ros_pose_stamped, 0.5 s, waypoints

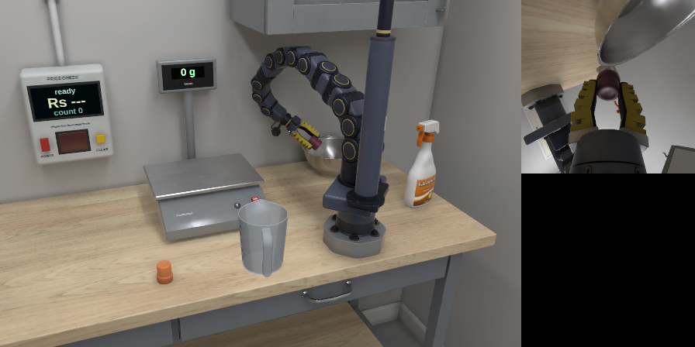R 241 -312 148, -78 -19 -59, -20 -82 53, 29. Camera -245 1134 721, 38 -82 -42, -91 -42 1
pose: {position: {x: 0.2410, y: -0.3122, z: 0.1483}, orientation: {x: 0.867, y: -0.212, z: -0.400, w: 0.207}}
gripper: {position: 0.0288}

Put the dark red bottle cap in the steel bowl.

pose: {position: {x: 0.2170, y: -0.3921, z: 0.1269}, orientation: {x: 0.906, y: -0.277, z: -0.291, w: 0.134}}
gripper: {position: 0.0058}
